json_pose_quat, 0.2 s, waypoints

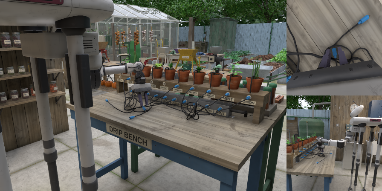R 668 68 46, -14 -34 -93, -92 38 0, 23. Base. Camera -272 -782 438, 71 65 -26, 67 -74 -1
{"arm": {"position": [0.668, 0.068, 0.046], "rotation": [0.153, 0.547, -0.816, 0.104], "gripper": 0.023}, "base": [0.000, 0.000, 0.000]}

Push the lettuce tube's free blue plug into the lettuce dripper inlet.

{"arm": {"position": [0.670, 0.070, 0.027], "rotation": [0.153, 0.550, -0.814, 0.106]}}
